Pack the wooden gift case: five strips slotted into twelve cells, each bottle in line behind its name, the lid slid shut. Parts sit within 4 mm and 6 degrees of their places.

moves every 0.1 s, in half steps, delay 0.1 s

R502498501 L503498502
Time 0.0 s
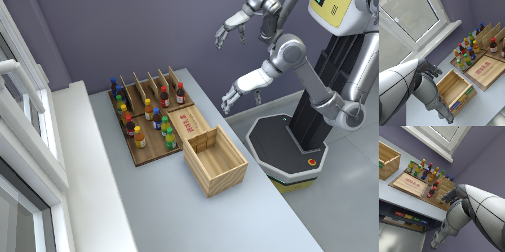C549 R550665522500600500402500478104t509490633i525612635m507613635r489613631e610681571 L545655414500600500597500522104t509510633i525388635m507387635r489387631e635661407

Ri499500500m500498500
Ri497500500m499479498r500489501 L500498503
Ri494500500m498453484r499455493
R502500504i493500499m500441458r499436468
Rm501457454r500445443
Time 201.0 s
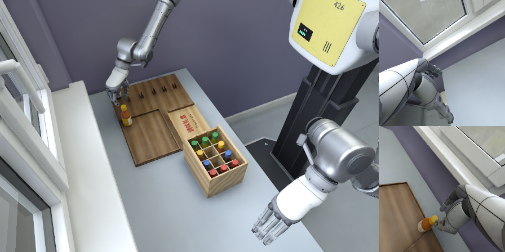C549 R426695459500600500441500419014t515529634i516572635m507547580r489544571e497596528 L553655314500600500581500558104t509510633i525388635m507387635r489387631e639661341

R504528502
R504538502i500502500
R504540500
R504534500
R504524500
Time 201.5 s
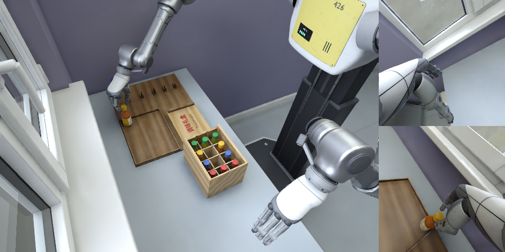C549 R426704459500600500441500419017t515527634i516574635m507547580r489544571e498603526 L553655314500600500581500558104t509510633i525388635m507387635r489387631e639661341

R506512502
R504502502
hold
hold
Rt500501501i500498500
Rt501504501i500495500
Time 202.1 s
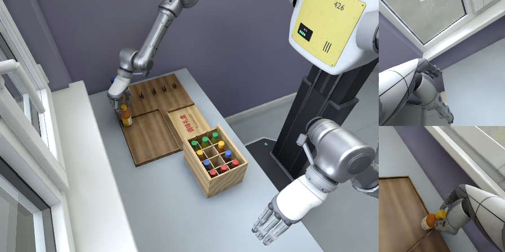C549 R426707460500600500441500419017t515527634i516574635m507547580r489544571e498606525 L553655314500600500581500558104t509510633i525388635m507387635r489387631e639661341

Rt501508500i500492500
Rt501506500i500495500
Rt501505500i500494500
Rt500504499i500495499
Rt501511497i502489497m500500497r500500497
Rt502518494i503484494
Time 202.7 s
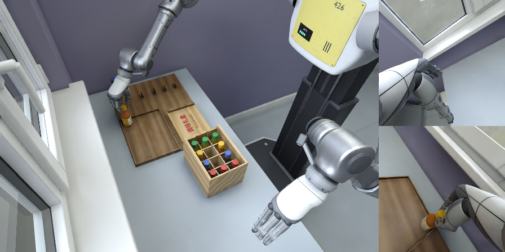C549 R426707460500600500441500419010t515531635i516568636m507547580r489544571e498606525 L553655314500600500581500558104t509510633i525388635m507387635r489387631e639661341

R504494500t502518494i503484494m500500496r500500497e498498492
R506476498t502519494i503482494m500500497r500500497e496482498
R510456497500496500500t502518494m500500497r500500497e496468506
R527436488500490500500t501518495m500500497r500500497e495448514
R550426473500486500500t502518495m500500497r500501497e497442522
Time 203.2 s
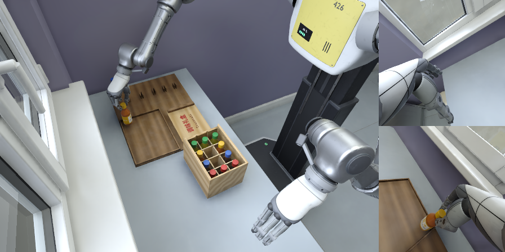C549 R427701459500600500443500418008t516533634i518568636m507547575r489544566e497602526 L553655314500600500581500558104t509510633i525388635m507387635r489387631e639661341

R573434458500484500500t502518495m500500497r500501497e499450522
R589450451500482500500t502518495m500500497r500501497e503470524
R597460448500482500500t502518495m500500497r500501497e503484520
R599464446498482498500t502518494m500500497
R597464444498482498500t502518494m500501498r500501499
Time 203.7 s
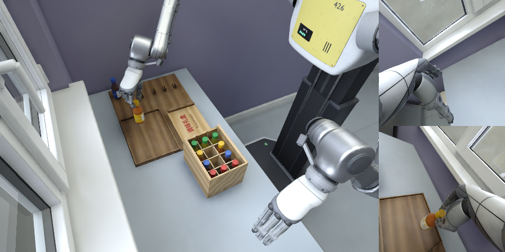C549 R447687447499600501456500410008t516533634i518567636m507547570r489545561e498590533 L553655314500600500581500558104t509510633i525388635m507387635r489387631e639661341

R597464446500482498500t502518494m500501498
R597462446500484498500t502518495
R595462446498484498500t502518495
R593464445498482498500t502518495
R593464445500482498500t502518494
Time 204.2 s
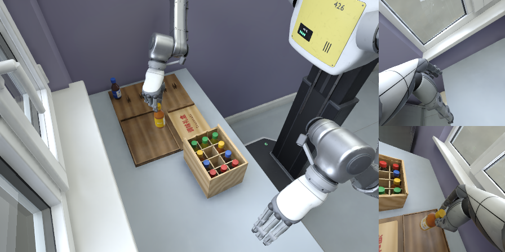C549 R472678432499600500470500405009t516533634i518568636m507548568r489546561e498590535 L553655314500600500581500558104t509510633i525388635m507387635r489387631e639661341

R593464445500482500500t502518494r500501499e492486465
R593462447500482500500
R593462447500484498500
R591462447500484498500
R593468447500482500500
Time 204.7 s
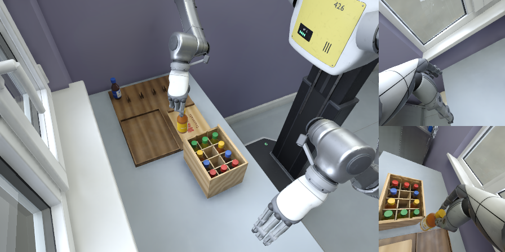C549 R496668418499600500485500401009t516533634i518568636m507548568r489547560e496587527 L553655314500600500581500558104t509510633i525388635m507387635r489387631e639661341

R593472447500482500500
R589490449500484498500e496506438
R581508455498484498500e498518440
R560516467498488500500
R537516482500492500500
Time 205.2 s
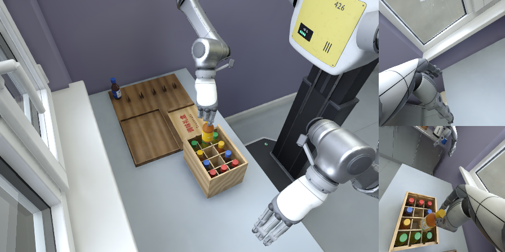C549 R519666404500600500501500400009t516533634i518568636m507548568r489547560e495589512 L553655314500600500581500558104t509510633i525388635m507387635r489387631e639661341

R516508493
R506502500
hold
hold
hold
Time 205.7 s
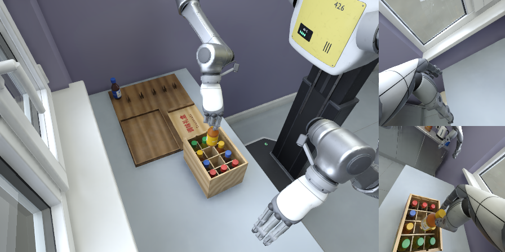C549 R522668402500600500503500400009t516533634i518568636m507548568r489547560e495592508 L553655314500600500581500558104t509510633i525388635m507387635r489387631e639661341

hold
R500498504
R500498506
R500498506
hold
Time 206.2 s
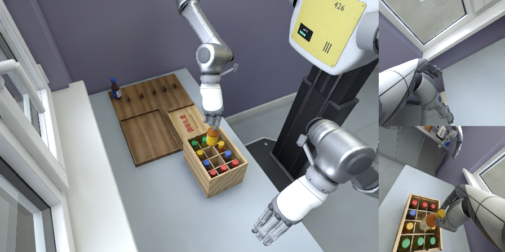C549 R521668402500600500503500400009t516533634i518568636m507548568r489547560e495592509 L553655314500600500581500558104t509510633i525388635m507387635r489387631e639661341

hold
hold
R500510504496500500500
R500524506494500500500
R500538506
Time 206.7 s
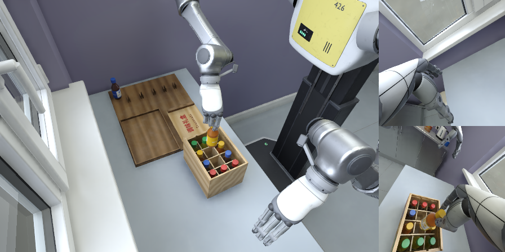C549 R521670403500600499503499400009t516533634i518568636m507548568r489547560e495593509 L553655314500600500581500558104t509510633i525388635m507387635r489387631e639661341

R502546504
R502552502
R502554502
R500558502
R502562502
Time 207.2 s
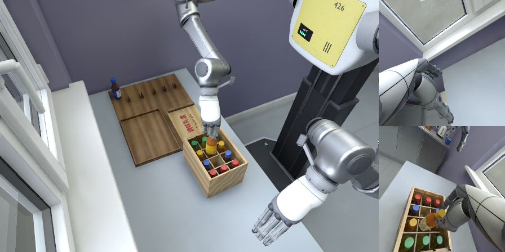C549 R521684403500600498503498400009t516533634i518568636m507548568r489547560e497605510 L553655314500600500581500558104t509510633i525388635m507387635r489387631e639661341

R502568502e514554493
R502572504e516554495
R502564504e516550495
R502550504e512536497
R502536502e510528495
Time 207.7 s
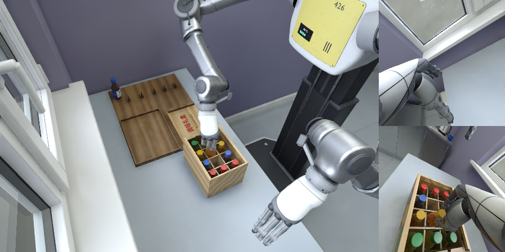C549 R521702403500600498503498400009t516533634i518568636m507548568r489547560e501619509 L553655314500600500581500558104t509510633i525388635m507387635r489387631e639661341

R502526502
R502514502
hold
hold
Rt503514496i501486495
R500500502t501505499i500495499
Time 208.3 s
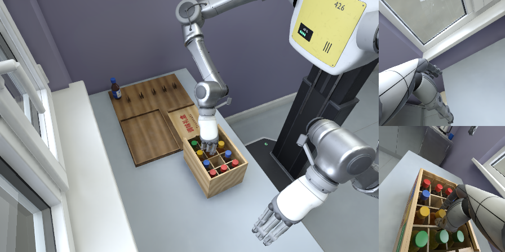C549 R521707403500600498503498400008t516533634i518568636m507548568r489547560e502624509 L553655314500600500581500558104t509510633i525388635m507387635r489387631e639661341

Rt500499500i500501500
hold
Rt500499500i501501500
Rt500499500
Rt500497500i500503500
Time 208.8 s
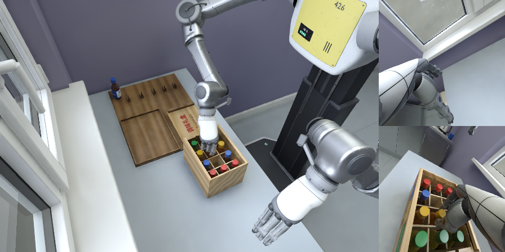C549 R521707403500600498503498400011t515532634i517570636m507548568r489547560e502624509 L553655314500600500581500558104t509510633i525388635m507387635r489387631e639661341

Rt500496500i500503500
Rt500498500m500499502r500499502
Ri499501500m500499506r500498505
R502494504r500499505
R502476504500502500500m500500507r500499506
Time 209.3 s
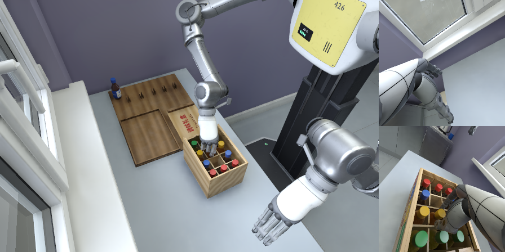C549 R521707403500600498503498400016t515528634i517573636m507547570r489546562e502624509 L553655314500600500581500558104t509510633i525388635m507387635r489387631e639661341

R498456504500504500500m500500503r500499506
R485434515502512502500m500500502
R468424532502520502500m499500502r500499504
R447444553502522502500
R428474570502522504500m500500502e494464564
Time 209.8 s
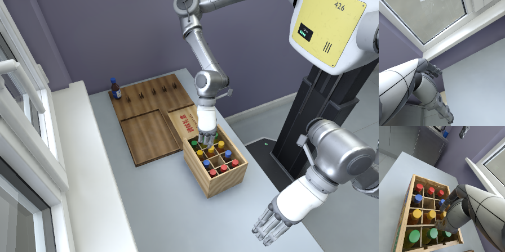C549 R517695406499600499494498400015t515529634i517573636m507547576r489544570e500617514 L553655314500600500582500558104t509510633i525388635m507387635r489387631e639661341

R417492577504520504500m500500502e498468566
R415500579504520502500m500500502e504478566
R417502577502520502500m500500502e506480562
R419504577502520504500
R417502577502520504500
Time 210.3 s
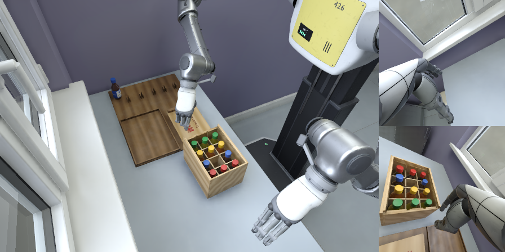C549 R496692425496600501475500403015t515529634i517573636m507547579r489544571e500610532 L553655314500600500581500558104t509510633i525388635m507387635r489387631e639661341

R417502577502520504500
R419502577504520504500
R419502577504520504500
R417502575502520504500e508480531
R417502577502520504500
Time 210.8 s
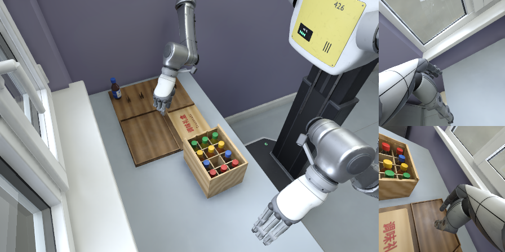C549 R474693445493600504458501409015t515529634i517573636m507547580r489544571e503606546 L553655314500600500581500558104t509510633i525388635m507387635r489387631e639661341

R417500575502520504500
R419502575502520504500
R419502575504520504500
R419502575504518504500
R417500575502520504500
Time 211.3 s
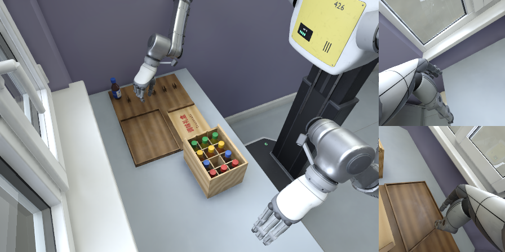C549 R451694466492599507442501419015t515529634i517573636m507547580r489544571e506602553 L553655314500600500581500558104t509510633i525388635m507387635r489387631e639661341

R419500575502520504500e496492496
R419502575504520504500
R417500575504520504500
R420500573502520504500
R420500573502520504500
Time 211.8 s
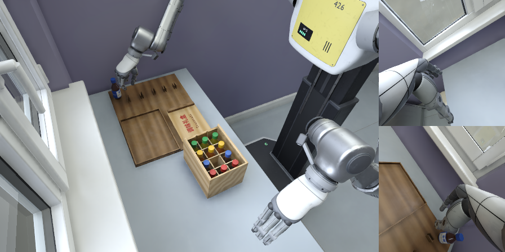C549 R429695486491599511428501430015t515529634i517573636m507547580r489544571e505599552 L553655314500600500581500558104t509510633i525388635m507387635r489387631e639661341

R424500572504518504500
R430500564504516504500
R449498547502514504500e484506463
R466496530502510504500e488504469
R485498515
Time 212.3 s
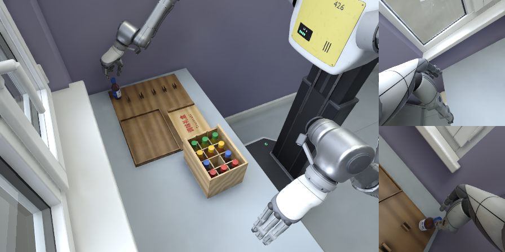C549 R409696504491599513418500443015t515529634i517573636m507547580r489544571e502599545 L553655314500600500581500558104t509510633i525388635m507387635r489387631e639661341

hold
hold
R504498498
hold
R504500498t500499500
R504512500t500498500i500502500
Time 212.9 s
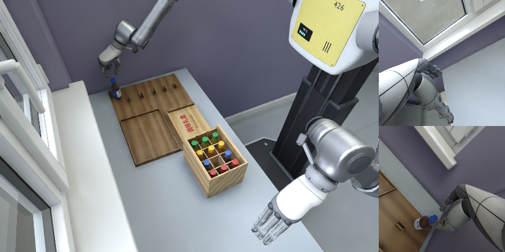C549 R407696506490598514417500444015t515529634i517573636m507547580r489544571e502600544 L553655314500600500581500558104t509510633i525388635m507387635r489387631e639661341

R502526504
R500536506
R500538506
R502534504
R502524502
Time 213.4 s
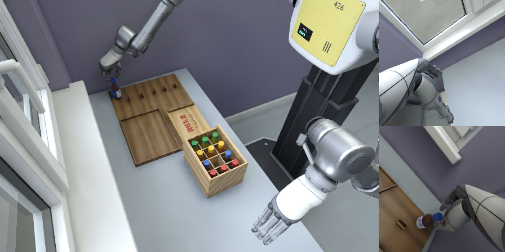C549 R406703507490599514417500444018t515527634i517575636m507547580r489544571e501605540 L553655314500600500581500558104t509510633i525388635m507387635r489387631e639661341

R504510502
hold
hold
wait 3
R506498498
R508498496
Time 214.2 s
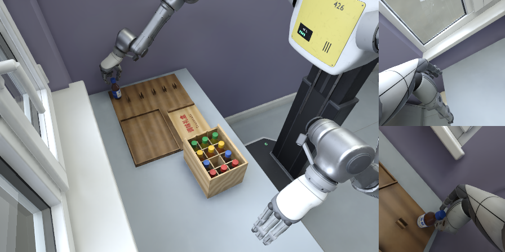C549 R405706507490598514417500444018t515527634i517575636m507547580r489544571e501608538 L553655314500600500581500558104t509510633i525388635m507387635r489387631e639661341

hold
R508496498
hold
hold
Rt500503500i499496500
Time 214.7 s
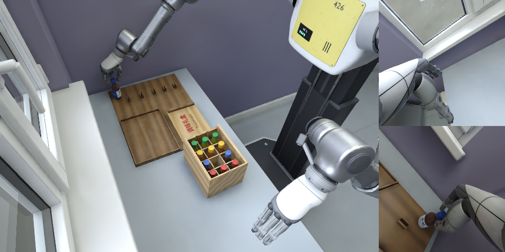C549 R406707507490598514417500444018t515527634i517575636m507547580r489544571e501608538 L553655314500600500581500558104t509510633i525388635m507387635r489387631e639661341

Rt501507500i500492500
Rt502510500i500493499
Rt501505500i501492499
Rt500503499
Rt501508497i502488497m500500498r500500498
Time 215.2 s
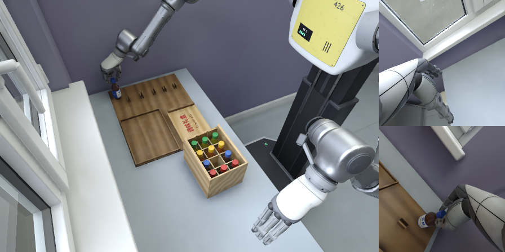C549 R406707507490598514417500444009t516532635i517569636m507547580r489544571e501608538 L553655314500600500581500558104t509510633i525388635m507387635r489387631e639661341

Rt501516495i502483494m500500496r500500497
Rt502518494i503482493r500500497
R506492500t502518494i503482494m500500497r500500497
R510474503t502518494m500500497r500500497
R520456499500498500500t502518494m500500497r500500497
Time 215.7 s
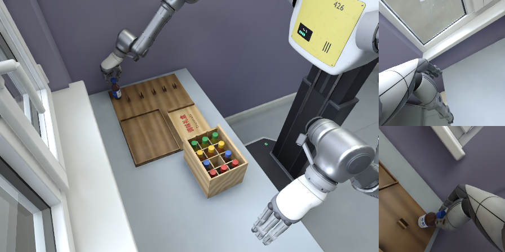C549 R406707507490598514417500444008t516532634i517567635m507547576r489544568e502608539 L553655314500600500581500558104t509510633i525388635m507387635r489387631e639661341

R547442489500494500500t502517495m500500497r500500497
R570438472500492500500t502517495m500500497r500501497
R583446449500490500500t502517495m500500497r500501497
R586462429498490498500t502517495m500500497r500501497
R585474419498490498500t502517495m500501497e503490512
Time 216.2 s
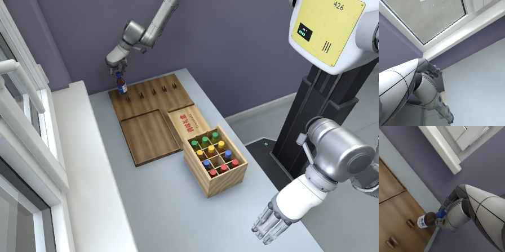C549 R418693501488598515420500440008t516533634i518567636m507547571r489545563e506600555 L553654315500600500581500558104t509510633i525388635m507387635r489387631e639661341

R583478417500490498500t502517495r500501498
R583478419500490498500t502517495m500501498
R585476419498492498500t502518495r499501499
R585476419498492498500
R583476419500490498500e489500479
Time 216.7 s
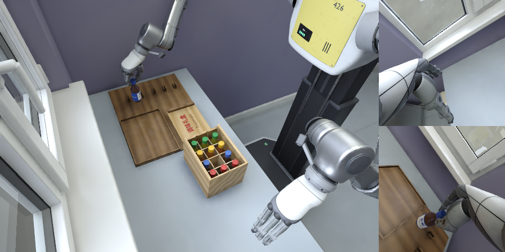C549 R439687480488598513425500434009t516533634i518567636m507548568r489546560e508599558 L553655314500600500581500558104t509510633i525388635m507387635r489387631e639661341

R581476419500490500500e487500475
R583476419500490500500e486502471
R583476419500490498500e482508461
R581476421500490498500e481508455
R581476421500492498500e481510453
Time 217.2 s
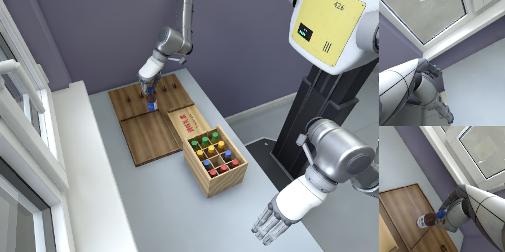C549 R461681458487598512431500427009t516533634i518567636m507548567r488546560e505600552 L553655314500600500581500558104t509510633i525388635m507387635r489387631e639661341

R583476421500492498500e479510445
R583474421500490500500e480510439
R581476421500490500500e480510433
R581476423500490500500e482512429
R583476421500492500500e483510421
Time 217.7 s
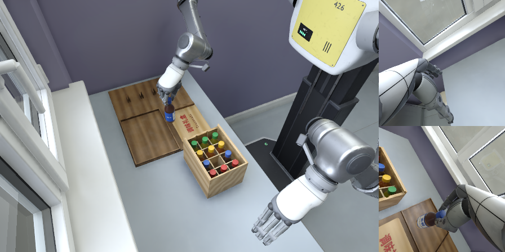C549 R482676437486598511437500422009t516533634i518567636m507548567r488546560e500602538 L553655314500600500581500558104t509510633i525388635m507387635r489387631e639661341

R581476421500492500500e485508415
R581476423500490498500e489508411
R581474423500490498500e493506409
R581476423500490500500e498506406
R581476423500490500500e502502402
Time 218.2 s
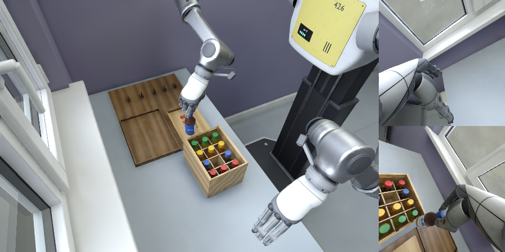C549 R503670416486598510444500417009t516533634i518567636m507548567r488546560e497605516 L553655314500600500581500558104t509510633i525388635m507387635r489387631e639661341

R581482425500492500500e508506400
R578488426498492500500e514508405
R568498434498492500500
R551504453500494500500
R534506472500496500500
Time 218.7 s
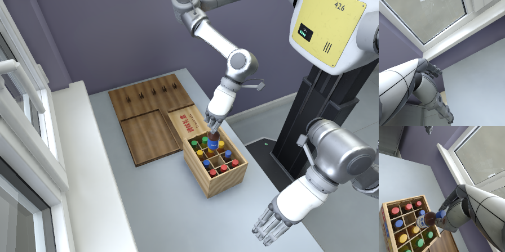C549 R524667395485598509451500413009t516533634i518567636m507548567r488546560e499607490 L553655314500600500581500558104t509510633i525388635m507387635r489387631e639661341

R517502489
hold
hold
hold
hold
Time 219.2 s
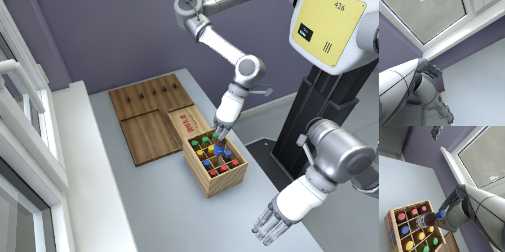C549 R528668391485598509452500412009t516533634i518567636m507548567r488546560e501609485 L553655314500600500581500558104t509510633i525388635m507387635r489387631e639661341

hold
R500498504
R498498506
hold
Rt505518495
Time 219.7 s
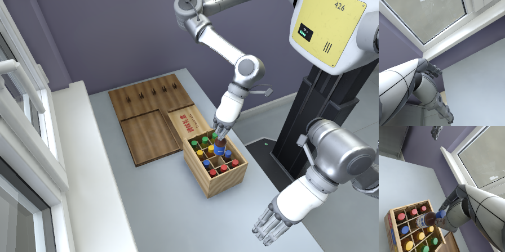C549 R527668391485598509452500412009t516533634i518567636m507548567r488546560e501609486 L553655314500600500581500558104t509510633i525388635m507387635r489387631e639661341

Rt505518495
Rt505518495
R502502502t505518495
R502514504498500502500t505518495
R502528504496500502500t505518495
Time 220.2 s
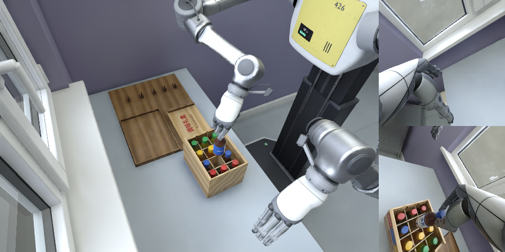C549 R527669391485598509452500412009t516533634i518567636m507548567r488546560e501609486 L553655314500600500581500558104t509510633i525388635m507387635r489387631e639661341

R502540504t505518495
R502546502t505517495e508530502
R502552502t505517495e510530501
R502556502t505518494e512534501
R502558504t505518494e514538503
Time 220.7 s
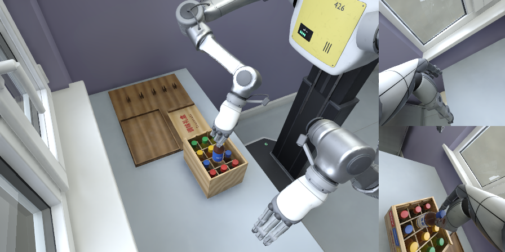C549 R528680391484598507452499412009t516533634i518567636m507548567r488546560e503617486 L553655314500600500581500558104t509510633i525388635m507387635r489387631e639661341

R502564504t505518494e514540503
R500572504t505517495e518544503
R500572502t506517495e520544503
R502558502t506517495e518536501
R502544504t506517495e514528501
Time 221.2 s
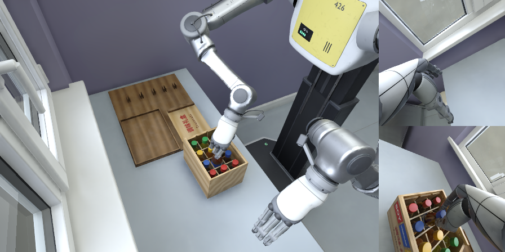C549 R527698391484598507452499412008t516533634i518567636m507548567r488546560e508628487 L553655314500600500581500558104t509510633i525388635m507387635r489387631e639661341

R502532504t506517495
R502524502t506517495
R502510502t506517495
Rt506517495i501482494
Rt506517495
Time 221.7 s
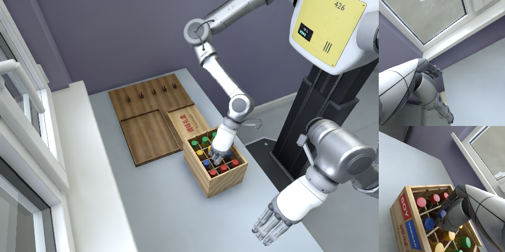C549 R528707391484598507452499412008t516533634i518567636m507548567r488546560e510633487 L553655314500600500581500558104t509510633i525388635m507387635r489387631e639661341

Rt506517495i502482494
R502498502t504511497i502489497
Rt501502500i501498500
Rt500499500i500501500
hold
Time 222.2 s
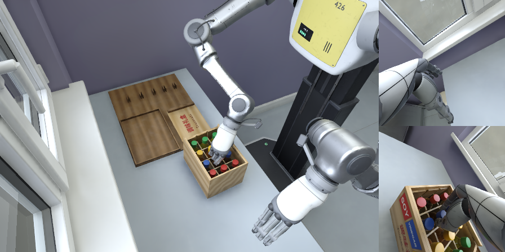C549 R528707391484598507452498412009t516533634i517568636m507548567r488546560e510633487 L553655314500600500581500558104t509510633i525388635m507387635r489387631e639661341

Rt500499500
Ri500501500
Rt499496500i500504500
Rt499496499i500505499
Rt500497499i500503499m500500501r500500501
Rt500500499m500499506r500498505
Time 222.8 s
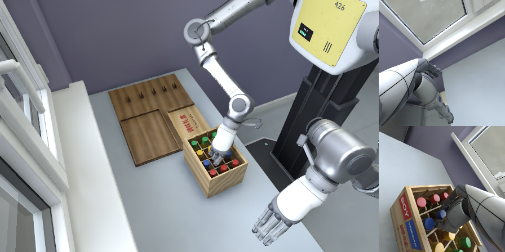C549 R528707391484598507452498412016t515528634i517572636m507548567r488546560e510633487 L553655314500600500581500558104t509510633i525388635m507387635r489387631e639661341

R500492502t500501500i500499500m500500507r501497507
R500472502m500500507r501497507
R502450502m499501504r501499506
R502428502r500500504e478456497
R500422504m500500502e476450495
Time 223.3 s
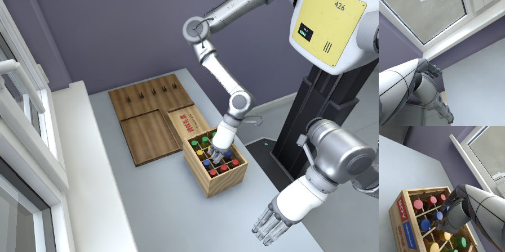C549 R528702391484598507452498412016t515528634i517573635m507548575r489543568e509631488 L553655314500600500581500558104t509510633i525388635m507387635r489387631e639661341

R500438504m500500502e482460495
R502460502m500500502r500500501
R500480502m500500502
hold
R502498502m500500502
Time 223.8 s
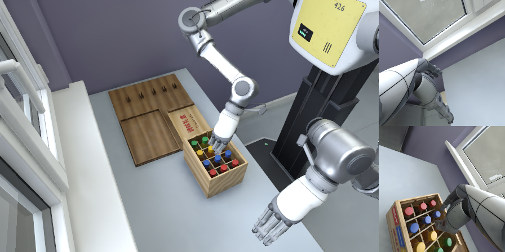C549 R528688391484598507452498412016t515528634i517573635m507548578r489543571e505622487 L553655314500600500581500558104t509510633i525388635m507387635r489387631e639661341

R502498502m500499502
Ri500501500
Rt499494502i500509502m499501507
Rt497480502i502518502m498508529
Rt495469500i505529501m498536549
Rt495469498i505529498m498558546
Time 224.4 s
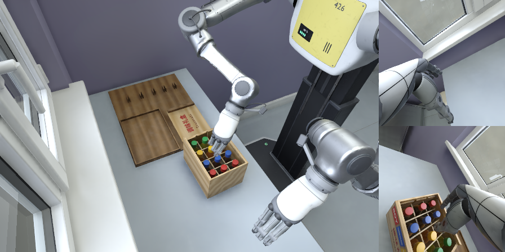C549 R528688391484598507452498412035t513517636i518586637m506549599r489543571e505622487 L553655314500600500581500558104t509510633i525388635m507387635r489387631e639661341

Rt497479497i506520498m500550527
Ri505510498m503533506
Rm503515500
hold
R497494510t501505500i500498500m501496499
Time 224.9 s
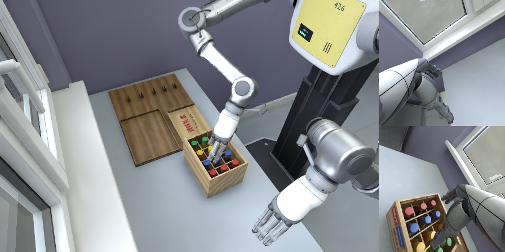C549 R528688391484598507452498412104t509490633i525612635m507611636r489543571e505622487 L553655314500600500581500558104t509510633i525388635m507387635r489387631e639661341

R493486524t501508501i500494501m500490500
R483478545t502511501i500492500m500489500
R474468569t502510500i500491500m500490500e476468565
R469460582t502511500i500490500m500490500
R469458584t502510500i500490500m500489500
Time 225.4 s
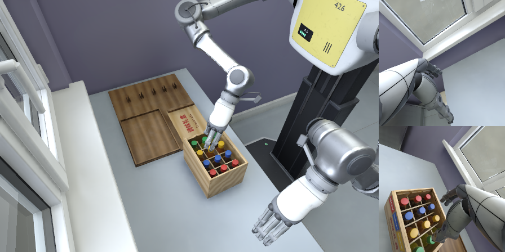C549 R523683402484598507452498412081t511503634i525601636m507599635r489543571e502618496 L553655314500600500582500558104t509510633i525388635m507387635r489387631e639661341

R472464574t502510500i500489500m500489500
R479472555t502511500i500490500m500489500
R488482535t502510500i500490500m500489500
R495492516t502509500i500490500m500489500
Rt501509501i500489500m500489500
